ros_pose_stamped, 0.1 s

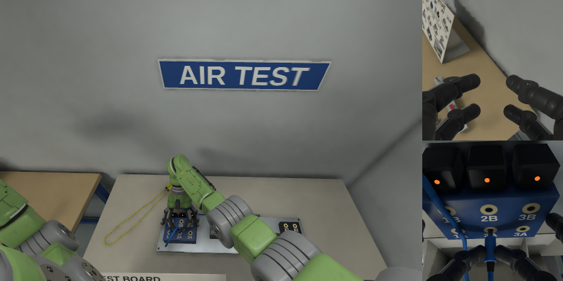R 363 134 80, -59 -1 -81, 0 -100 1, 126, tips 18 -78 144, 18 64 148, -18 8 145, -18 -14 146. L 414 685 472, 44 62 -65, 82 -57 0, 26, tips 18 21 146, 18 -21 147, -18 -21 147, -18 21 147. Base. Camera 109 5 864, 68 2 -73, 3 -100 0
right_pose: {position: {x: 0.3628, y: 0.1343, z: 0.0798}, orientation: {x: 0.951, y: 0.000, z: -0.308, w: 0.005}}
right_gripper: {position: 0.1261}
right_thumb: {thumb_x: 0.0184, thumb_y: -0.0780, thumb_z: 0.1443}
right_index: {index_x: 0.0184, index_y: 0.0645, index_z: 0.1484}
right_middle: {middle_x: -0.0184, middle_y: 0.0078, middle_z: 0.1453}
right_ring: {ring_x: -0.0184, ring_y: -0.0140, ring_z: 0.1460}
left_pose: {position: {x: 0.4141, y: 0.6851, z: 0.4718}, orientation: {x: -0.804, y: -0.420, z: -0.374, w: 0.193}}
left_gripper: {position: 0.0261}
left_thumb: {thumb_x: 0.0184, thumb_y: 0.0211, thumb_z: 0.1464}
left_index: {index_x: 0.0184, index_y: -0.0210, index_z: 0.1468}
left_middle: {middle_x: -0.0184, middle_y: -0.0210, middle_z: 0.1468}
left_ring: {ring_x: -0.0184, ring_y: 0.0207, ring_z: 0.1468}
base: {forward: 0.0000, left: 0.0000, turn_left: 0.000}

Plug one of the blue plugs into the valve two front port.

right_pose: {position: {x: 0.3624, y: 0.1335, z: 0.0647}, orientation: {x: 0.952, y: 0.003, z: -0.307, w: 0.002}}
right_thumb: {thumb_x: 0.0184, thumb_y: -0.0830, thumb_z: 0.1423}
right_index: {index_x: 0.0184, index_y: 0.0805, index_z: 0.1424}
right_middle: {middle_x: -0.0184, middle_y: -0.0265, middle_z: 0.1221}
right_ring: {ring_x: -0.0184, ring_y: 0.0232, ring_z: 0.1229}
left_pose: {position: {x: 0.4172, y: 0.6857, z: 0.4709}, orientation: {x: -0.804, y: -0.420, z: -0.374, w: 0.193}}
left_gripper: {position: 0.0262}
left_thumb: {thumb_x: 0.0184, thumb_y: 0.0212, thumb_z: 0.1464}
left_index: {index_x: 0.0184, index_y: -0.0213, index_z: 0.1469}
left_middle: {middle_x: -0.0184, middle_y: -0.0213, middle_z: 0.1469}
left_ring: {ring_x: -0.0184, ring_y: 0.0210, ring_z: 0.1469}
base: {forward: 0.0002, left: 0.0000, turn_left: 0.000}
